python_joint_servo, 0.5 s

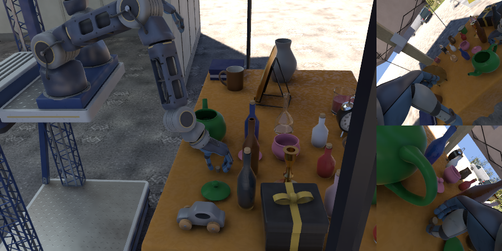R joints 15 63 -16 98 115 35 -138, 730 -319 22, 0 1 -100, 98 19 0, 26, tips 13 20 105, 18 59 106, 3 59 105, -10 59 102. L joints 12 -10 27 139 -22 15 37, 544 43 353, 0 0 -100, -100 0 0, 81, tips 13 10 103, 18 -89 104, 3 -89 105, -11 -90 102. Torso joints 561. Camera 782 -1201 699, -13 85 -51, 99 11 -7
right.servo_j([0.260, 1.106, -0.283, 1.714, 2.006, 0.617, -2.415])
right.gripper.move(0.026)
right.move_thumb(0.013, 0.020, 0.105)
right.move_index(0.018, 0.059, 0.106)
right.move_middle(0.003, 0.059, 0.105)
right.move_ring(-0.010, 0.059, 0.102)
left.servo_j([0.205, -0.169, 0.478, 2.432, -0.389, 0.256, 0.637])
left.gripper.move(0.081)
left.move_thumb(0.013, 0.010, 0.103)
left.move_index(0.018, -0.089, 0.104)
left.move_middle(0.003, -0.089, 0.105)
left.move_ring(-0.011, -0.090, 0.102)
torso.move(0.561)

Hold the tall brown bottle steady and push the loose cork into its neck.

right.servo_j([0.261, 1.113, -0.283, 1.712, 2.014, 0.620, -2.423])
right.gripper.move(0.019)
right.move_thumb(0.013, 0.026, 0.105)
right.move_index(0.018, 0.053, 0.106)
right.move_middle(0.003, 0.054, 0.105)
right.move_ring(-0.010, 0.053, 0.102)
left.servo_j([0.238, -0.136, 0.523, 2.421, -0.423, 0.237, 0.690])
left.gripper.move(0.074)
left.move_thumb(0.013, -0.001, 0.104)
left.move_index(0.018, -0.077, 0.105)
left.move_middle(0.003, -0.077, 0.105)
left.move_ring(-0.011, -0.078, 0.102)
